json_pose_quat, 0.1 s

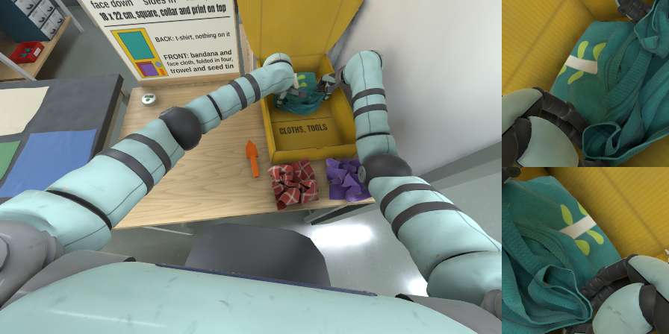R 692 -192 817, -3 -1 -100, 94 34 -3, 19, tips 13 27 103, 18 60 104, 3 56 105. L 654 -35 818, -3 0 -100, -99 13 3, 22, tips 13 -22 104, 18 -57 105, 3 -57 105. Base. Head 7 55. Camera 150 7 1305, 41 7 -91, 11 -99 -2
{"right": {"position": [0.692, -0.192, 0.817], "rotation": [0.009, -0.575, -0.818, 0.011], "gripper": 0.019, "thumb": [0.013, 0.027, 0.103], "index": [0.018, 0.060, 0.104], "middle": [0.003, 0.056, 0.105]}, "left": {"position": [0.654, -0.035, 0.818], "rotation": [0.009, 0.660, -0.751, -0.010], "gripper": 0.022, "thumb": [0.013, -0.022, 0.104], "index": [0.018, -0.057, 0.105], "middle": [0.003, -0.057, 0.105]}, "base": [0.000, 0.000, 0.000], "head": [0.116, 0.968]}

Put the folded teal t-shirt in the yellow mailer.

{"right": {"position": [0.682, -0.193, 0.822], "rotation": [0.021, -0.574, -0.818, 0.027], "gripper": 0.000, "thumb": [0.014, 0.040, 0.099], "index": [0.018, 0.051, 0.102], "middle": [0.003, 0.052, 0.103]}, "left": {"position": [0.644, -0.037, 0.823], "rotation": [0.024, 0.660, -0.751, -0.025], "middle": [0.003, -0.056, 0.105]}}
